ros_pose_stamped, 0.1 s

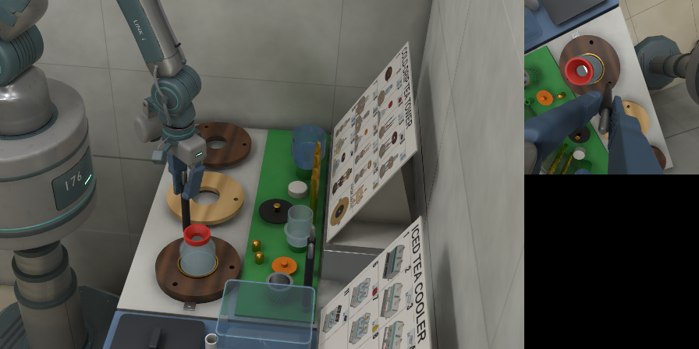R 438 2 176, -1 1 -100, -92 39 1, 17. Base. Camera 1070 -1076 1213, -30 72 -63, 92 40 2
pose: {position: {x: 0.4377, y: 0.0021, z: 0.1758}, orientation: {x: 0.553, y: -0.833, z: -0.004, w: 0.001}}
gripper: {position: 0.0165}
base: {forward: 0.0000, left: 0.0000, turn_left: 0.000}

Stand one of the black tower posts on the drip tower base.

pose: {position: {x: 0.4367, y: 0.0020, z: 0.1716}, orientation: {x: 0.553, y: -0.833, z: -0.004, w: 0.001}}
gripper: {position: 0.0091}
base: {forward: 0.0000, left: 0.0001, turn_left: 0.000}
